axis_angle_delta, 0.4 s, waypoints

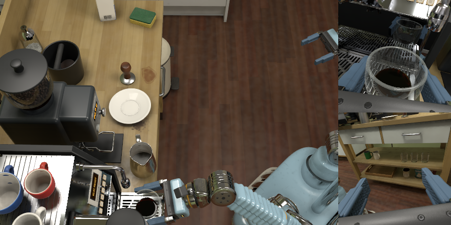R 380 -314 852, 37 91 -19, 93 -37 5, 94. L 310 640 1061, 55 79 -26, 82 -58 -1, 85. Camera 1 809 2121, 38 -35 -86, -69 -73 -2

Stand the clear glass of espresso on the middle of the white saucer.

right position: -0.1 0.0 0.0
left position: 1.5 -4.2 2.0; rotation: 0.62 -0.78 0.05 0.8; gripper: 6.0
